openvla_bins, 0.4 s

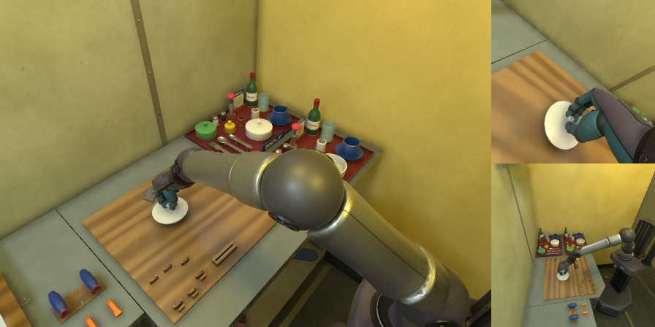R -211 114 865, -1 74 67, -75 -45 49, 5, tips 15 36 124, 24 57 125, 6 55 125, -9 40 61, -21 40 55. Base. Camera 707, 1 -74 -67

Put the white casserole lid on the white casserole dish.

179 98 126 128 128 128 0 128 128 128 128 128 128 128 128 128 127 128 126 127 129 126 128 128 128
